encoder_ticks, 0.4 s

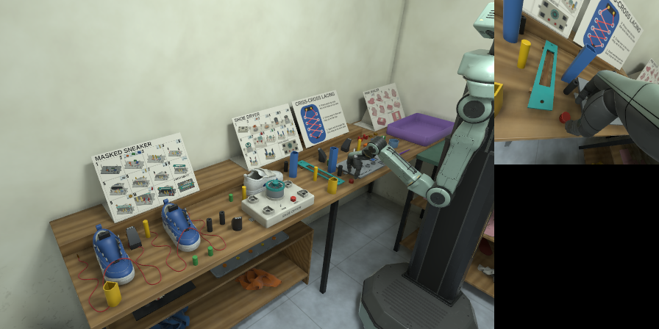R joints 79 -2 123 -23 -87 30, 102 -463 60, -3 -5 -100, -43 -90 6, 28, tips 20 24 149, 19 89 150, 8 53 90, -13 48 80. Torso joints 632. Base. Camera 1505 422 952, -54 -70 -47, -79 62 -1
2949,2030,3444,1790,1058,2394,28,20,24,149,19,89,150,8,53,90,-13,48,80,632,0,0,2048

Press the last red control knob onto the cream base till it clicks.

2987,1991,3411,1874,1169,2300,17,20,31,149,20,81,150,8,53,89,-13,48,80,632,0,0,2048
